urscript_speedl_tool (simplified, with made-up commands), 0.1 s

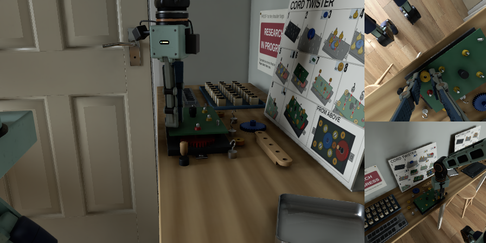R -21 193 658, -1 100 1, 29 0 96, 22. Base. Camera 261, -1 30 95, 100 2 0

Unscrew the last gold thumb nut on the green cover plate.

speedl(in_tool([0.000, 0.000, 0.000, 0.00, 0.00, 0.00]), a=5)
rq_move(230)
set_base([0.000, 0.000, 0.00])
